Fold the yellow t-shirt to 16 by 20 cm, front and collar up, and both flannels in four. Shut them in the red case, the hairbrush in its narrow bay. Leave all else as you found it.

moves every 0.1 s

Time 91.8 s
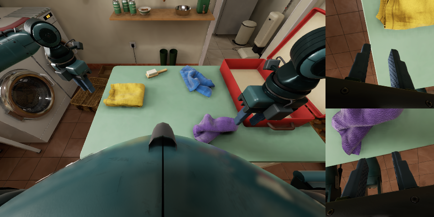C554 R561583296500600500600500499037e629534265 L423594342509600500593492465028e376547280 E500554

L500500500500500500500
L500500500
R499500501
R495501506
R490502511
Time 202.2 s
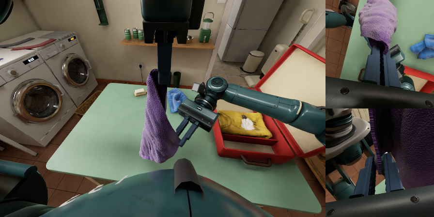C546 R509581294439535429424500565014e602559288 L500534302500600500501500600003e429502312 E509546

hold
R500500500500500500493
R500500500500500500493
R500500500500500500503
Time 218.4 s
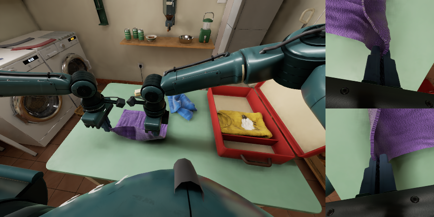C546 R493607317500600500515500599002e562525304 L443607324500600500486500401003e380531291 E509546

R497514482 L498514482
R498513484 L498513483
R498512485 L498512484
R498511486 L498511486
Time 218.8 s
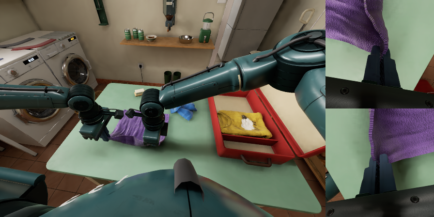C546 R492613310500600500515500599002e561527305 L442613317500600500486500401003e378534288 E509546

R498510487 L498510487e496511494
R498509488 L499509488
R498508489 L499508488
R499507490 L499507490
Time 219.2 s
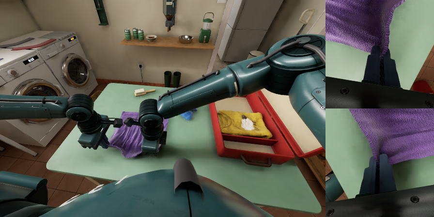C546 R492617305500600500515500599002e559529305 L442617312500600500486500401003e376538286 E509546

R499507490e494500500 L499506490
R498506491 L499506491
R498505492 L498505492
R499503495 L499503495
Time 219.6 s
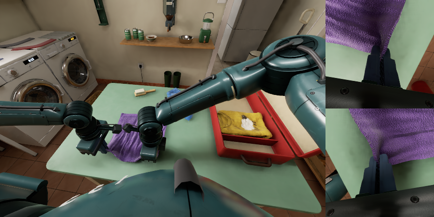C546 R491620301500600500515500599002e557529305 L441620308500600500486500401003e375539284 E509546

hold
hold
hold
R501497502 L499497502
R502493503 L499493503
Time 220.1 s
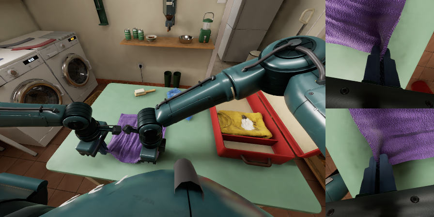C546 R491620301500600500515500599002e557529305 L441619308499600500486500401003e375539284 E509546

R502490504 L499490505
R502489505 L500490505
R503488507 L499489507
R503486509 L499487508
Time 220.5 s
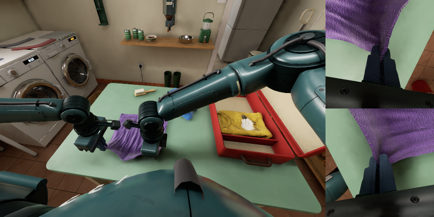C546 R492615303500600500515500599002e559527305 L441615310500600500486500401003e375538283 E509546

R503485510 L499485511500500499500
R504484512 L500484512
R504482514 L500483515500500500500
R504482516 L501482517
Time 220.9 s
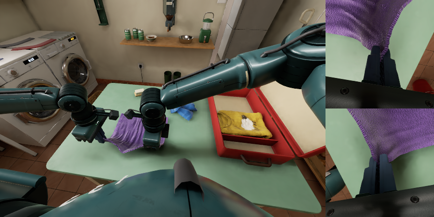C546 R493609307500600500515500599002e563524304 L440609315501600500485500401003e375536283 E509546

R504482518 L501482519
R505483520e503493498 L501484520
R505486522e503494498 L501487522
R504490522500500500500e502498499 L501490522
